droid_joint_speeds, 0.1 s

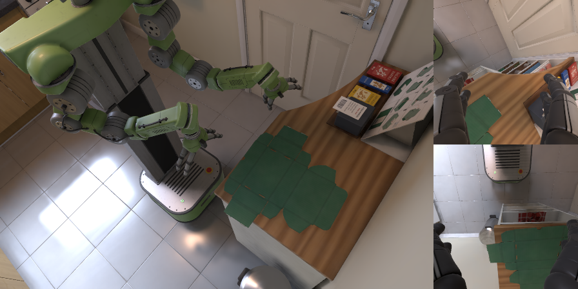R joints -29 -35 91 62 106 164 45, 388 -25 966, 0 0 -100, 0 100 0, 126, tips 18 -100 127, 18 101 129, -18 101 129, -18 -101 129. L joints 13 -13 60 70 101 137 -12, 472 404 936, 1 46 -89, 45 79 42, 126, tips 18 74 147, 18 -74 147, -18 -74 147, -18 74 147. Torso joints 722. Base. Camera 903 -319 1962, -42 31 -85, 76 64 -14

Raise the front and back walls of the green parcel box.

[0.00, 0.00, 0.00, 0.00, 0.00, 0.00, 0.00, 0.00, 0.000, 0.000, 0.000, 0.000, 0.000, 0.000, 0.000, 0.000, 0.000, 0.000, 0.000, 0.000, 0.20, 0.17, 0.09, -0.18, 0.06, 0.65, 0.32, 0.00, 0.000, 0.000, 0.000, 0.000, 0.000, 0.000, 0.000, 0.000, 0.000, 0.000, 0.000, 0.000, 0.000, 0.000, 0.000, 0.00]
